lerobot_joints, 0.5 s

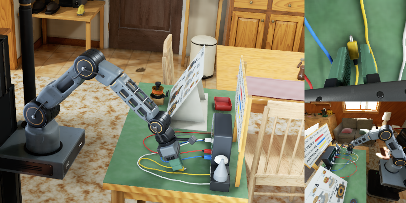R joints 8 35 94 9 26 -16, 628 -66 24, 42 1 -91, 2 -100 0, 20. Torso joints 378. Base. Camera 775 -1732 1056, -14 90 -42, 98 18 5
{"j1.pos": 7.9, "j2.pos": 35.4, "j3.pos": 93.9, "j4.pos": 8.5, "j5.pos": 26.5, "j6.pos": -15.8, "grip.pos": 21, "t1.pos": 377.6, "forward.pos": 0.0, "left.pos": 0.0, "turn_left.pos": 0.0}

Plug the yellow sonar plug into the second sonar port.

{"j1.pos": 7.9, "j2.pos": 35.7, "j3.pos": 94.0, "j4.pos": 8.7, "j5.pos": 26.0, "j6.pos": -16.0, "grip.pos": 0, "t1.pos": 377.6, "forward.pos": 0.0, "left.pos": 0.0, "turn_left.pos": 0.0}
